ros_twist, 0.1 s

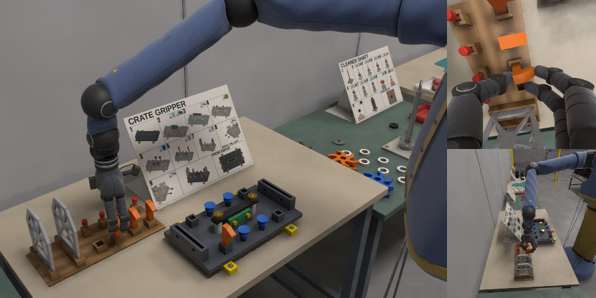R 877 -62 86, -2 2 -100, -71 71 2, 24, tips 0 -22 175, 15 30 178, -15 17 175. Base. Camera 273 826 919, 27 -82 -50, -95 -32 1

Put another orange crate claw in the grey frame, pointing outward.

twist: {linear: {x: 0.001, y: -0.001, z: 0.017}, angular: {x: 0.00, y: 0.00, z: 0.00}}
gripper: {position: 0.004}
thumb: {thumb_x: 0.000, thumb_y: -0.006, thumb_z: 0.012}
index: {index_x: 0.000, index_y: -0.017, index_z: -0.010}
middle: {middle_x: 0.000, middle_y: 0.000, middle_z: 0.000}
cmd_vel: {linear: {x: 0.000, y: 0.000}, angular: {z: 0.00}}
